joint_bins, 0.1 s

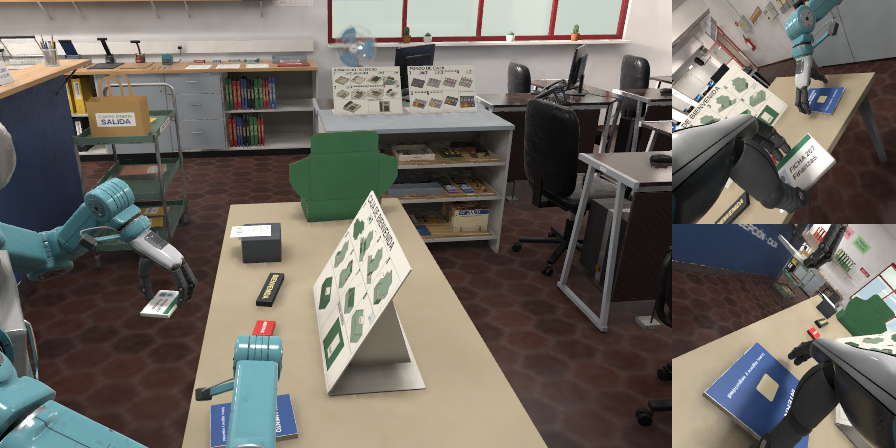R joints 62 42 -66 110 68 -58 -10, 466 -85 25, 1 2 -100, 35 94 2, 96, tips 15 -22 117, 21 116 118, 4 117 118. L joints 45 46 -23 138 64 -93 16, 415 172 152, 0 0 -100, -71 71 0, 53, tips 15 -6 124, 22 -75 126, 4 -74 125. Torso joints 231. Base. Camera 174 -818 715, 50 77 -39, 84 -55 0

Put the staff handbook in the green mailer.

126 128 128 127 127 130 127 254 128 128 128 128 128 128 128 128 128 128 128 128 128 128 128 128 102 128 128 128 128 128 128 128 128 128 128 128 128 128
